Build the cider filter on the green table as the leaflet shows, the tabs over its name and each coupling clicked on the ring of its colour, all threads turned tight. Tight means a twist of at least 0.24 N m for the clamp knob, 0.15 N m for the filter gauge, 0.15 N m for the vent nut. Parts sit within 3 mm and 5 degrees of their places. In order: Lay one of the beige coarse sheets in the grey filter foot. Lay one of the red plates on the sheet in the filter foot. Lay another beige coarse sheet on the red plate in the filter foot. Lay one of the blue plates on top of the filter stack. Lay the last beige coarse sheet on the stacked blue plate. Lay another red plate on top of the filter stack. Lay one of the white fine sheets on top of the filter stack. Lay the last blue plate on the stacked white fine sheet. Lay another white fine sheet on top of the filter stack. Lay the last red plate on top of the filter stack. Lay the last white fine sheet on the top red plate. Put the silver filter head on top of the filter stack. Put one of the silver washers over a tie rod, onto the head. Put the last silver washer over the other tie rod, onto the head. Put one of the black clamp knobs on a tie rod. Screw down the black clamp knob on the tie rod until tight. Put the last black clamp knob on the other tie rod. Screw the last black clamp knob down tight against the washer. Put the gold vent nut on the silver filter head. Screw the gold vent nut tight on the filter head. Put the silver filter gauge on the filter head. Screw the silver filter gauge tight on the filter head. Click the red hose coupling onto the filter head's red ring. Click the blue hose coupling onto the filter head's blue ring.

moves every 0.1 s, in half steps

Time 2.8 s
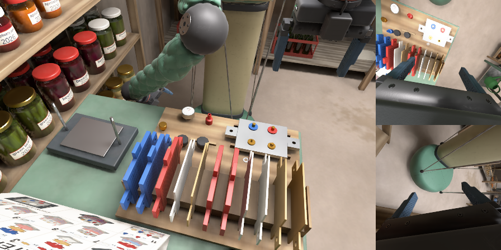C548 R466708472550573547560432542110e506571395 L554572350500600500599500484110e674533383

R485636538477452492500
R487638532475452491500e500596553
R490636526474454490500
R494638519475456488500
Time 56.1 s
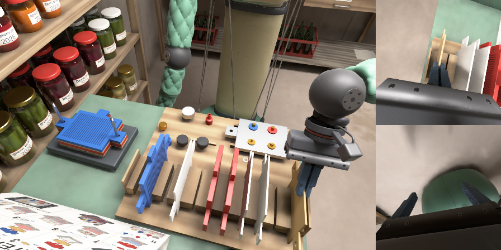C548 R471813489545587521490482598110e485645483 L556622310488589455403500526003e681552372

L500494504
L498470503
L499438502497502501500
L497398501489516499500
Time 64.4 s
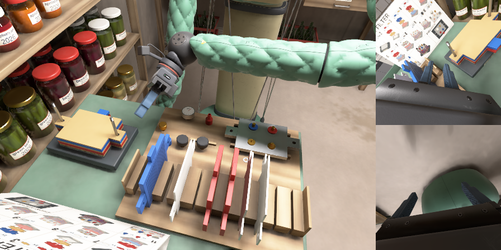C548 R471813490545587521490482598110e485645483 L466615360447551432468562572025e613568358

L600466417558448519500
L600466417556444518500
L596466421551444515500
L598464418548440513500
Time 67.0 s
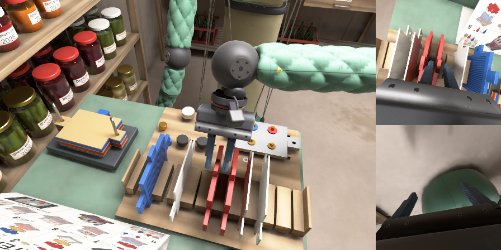C548 R471813489545587521490482598110e485645483 L511616322488588455403500526017e643572363

hold
hold
L501492503
L501468503
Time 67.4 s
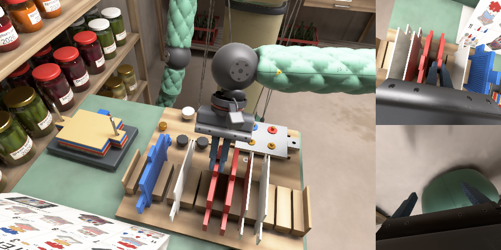C548 R471813490545587521490482598110e485645483 L511616322488588455403500526008e643572363

L499436502
L497396501494510499500
L494368503487522499500
L487358506480532498500
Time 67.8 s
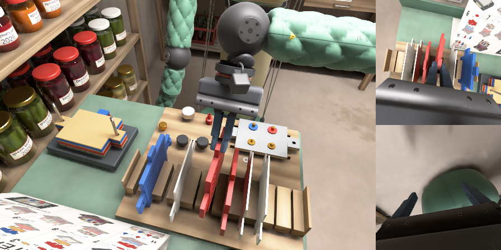C548 R471813489545587521490482598110e485645483 L510594322483586451406502535008e644564360

L474368517477538496500
L442402541467550493500
L410444564457560491500
L393482579451562488500
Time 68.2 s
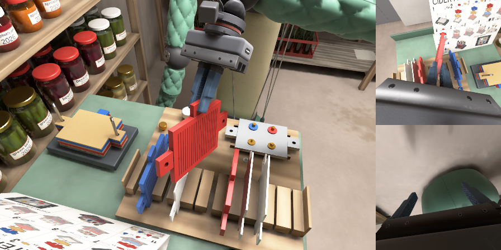C548 R471813490545587521490482598110e485645483 L497578331467573440426520564008e641554356

L387500585448558486500
L386510587444552484500
L384512590443550483500
L387510590441546482500e400502494
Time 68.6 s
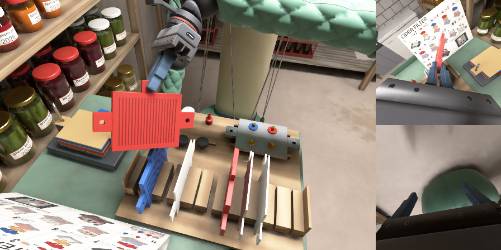C548 R471813489545587521490482598110e485645483 L474580348450552430456555571008e624553353

L388508591437544480500
L388510591434540478500
L389508589433534480500
L390510592430528481500
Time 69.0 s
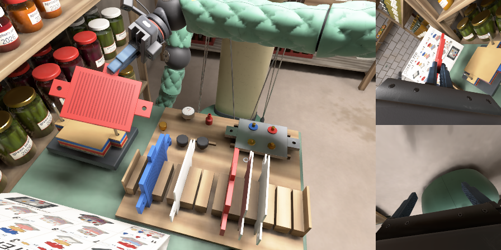C548 R471813490545587521490482598110e485645483 L450583366437525427484588545008e600550353

L394516589430524481500
L406538580436518482500e353454524
L422566568446514485500e364470533
L449594545465508489500
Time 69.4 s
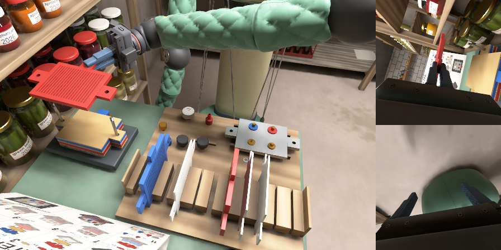C548 R471813489545587520490482598110e485645483 L431593381429502429498600505008e571543358

L477612524482504495500
L498596508494500499500
L503568502498500499500
L503534502
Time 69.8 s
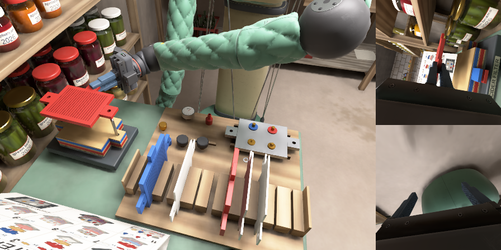C548 R471813489545587521490482598110e485645483 L429611383429501430500600501008e564554363

hold
hold
hold
L502496501499500502500
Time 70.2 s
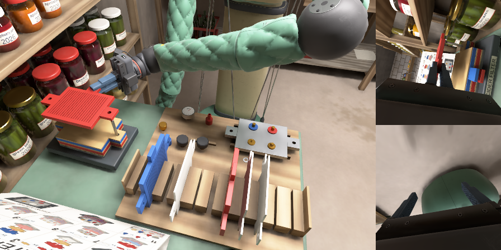C548 R471813490545587520490482598110e485645483 L429612383429501430500600501008e564555363

hold
L504498500
L508498498497500501500
L508502498
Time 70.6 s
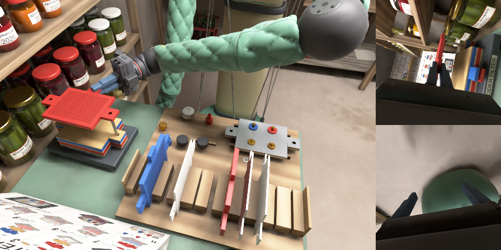C548 R471813490545587520490482598110e485645483 L430613383429500430500600500008e564555363

L504504500
L503506502499500502500
L503506502
L503508502
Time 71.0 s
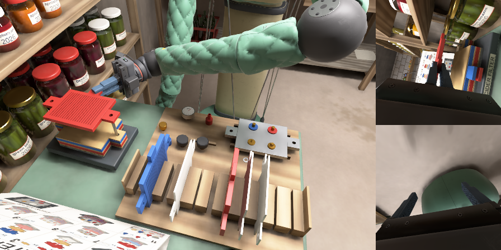C548 R471813490545587520490482598110e485645483 L430614383429499430500600499008e564556363

L502508501
L502506501
L502504501
L503502502
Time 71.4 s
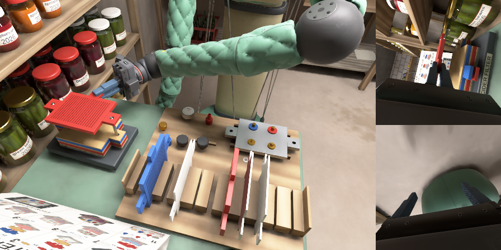C548 R471813490545587520490482598110e485645483 L430617383429500430500600500008e564557364

L503500502
hold
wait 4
L507494500
hold
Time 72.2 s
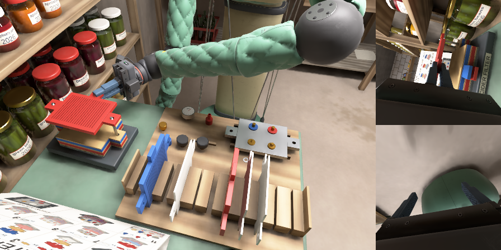C548 R471813490545587520490482598110e485645483 L430617383428500430499600500008e564558364

hold
L503496502
hold
hold
L504496500
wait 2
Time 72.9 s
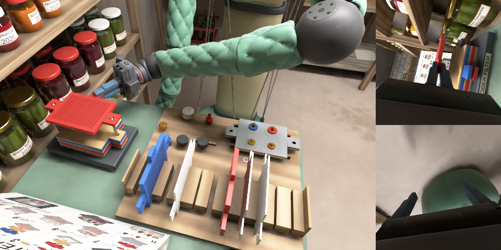C548 R471813490545587520490482598110e485645483 L430617383428500430499600500008e564558364

L507524500504500498500
L507550500509500496500
L507556500511498497500
L506546501511496497510
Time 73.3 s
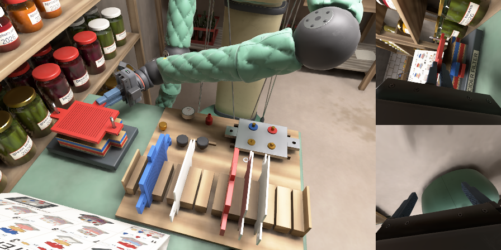C548 R471813490545587520490482598110e485645483 L430626383428505431501600505008e565562365

L506526501505498499507
L506508501503498499500
L506498501
L506498506
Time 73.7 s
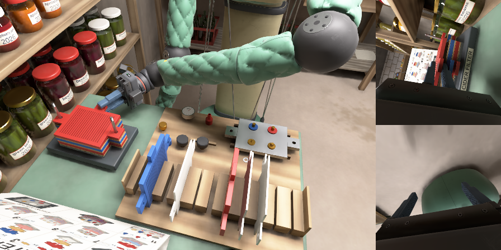C548 R471813489545587520490482598110e485645483 L431628382428506430502600507015e565564366

L520500518
L534498533
L543496541
L545488537503498502500
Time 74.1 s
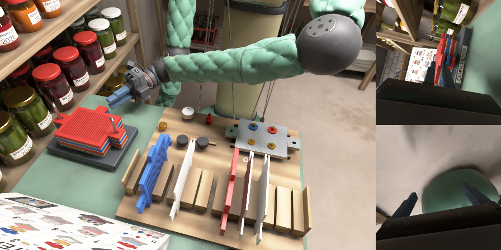C548 R471813490545587520490482598110e485645483 L437628389429507430502600507015e568565365

L546476503519494506500
L548464465538490510504
L558460432557482517500
L567466419569476521500e614502473
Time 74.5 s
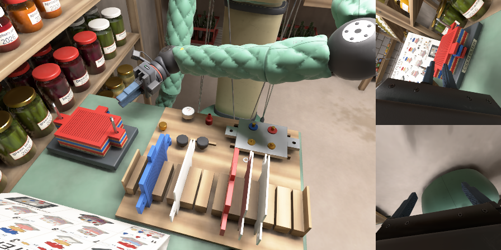C548 R471813490545587521490482598110e485645483 L448622381434523428492593537019e582565361

L573470413572470523500e616506479
L572470414569466524500e609508486
L571470416568460523500
L571468416566454522500
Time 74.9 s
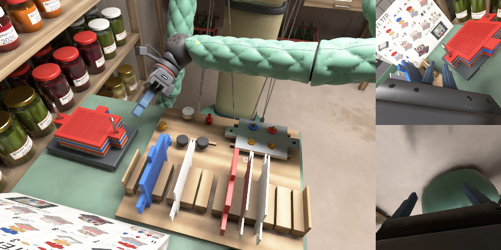C548 R471813490545587520490482598110e485645483 L462617363447549431464561571019e605566358

L573468417563450520500
L574470418559448518500
L575466416557442517500
L572468419552440514500
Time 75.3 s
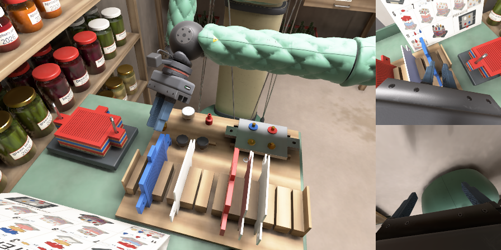C548 R471813490545587521490482598110e485645483 L477611345465571439430523568019e619568358

L574466418549434512500
L571470423545436510500
L564482433537442507500
L549498447528452504500
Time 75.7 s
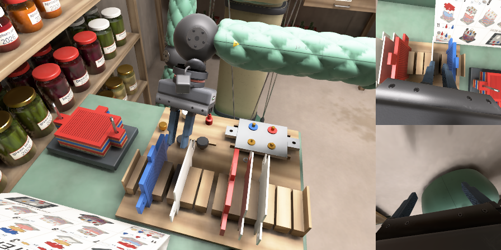C548 R471813490545587521490482598110e485645483 L491606330483586452406501535019e626568359

L530518468515468502500
L513528489504486500500
L504522500501496498500
hold
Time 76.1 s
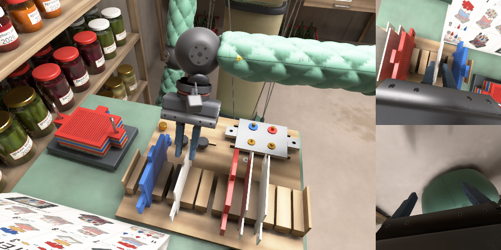C548 R471813490545587521490482598110e485645483 L494611327488589455403500525019e626571360

L499498502
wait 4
L498498503
hold
hold
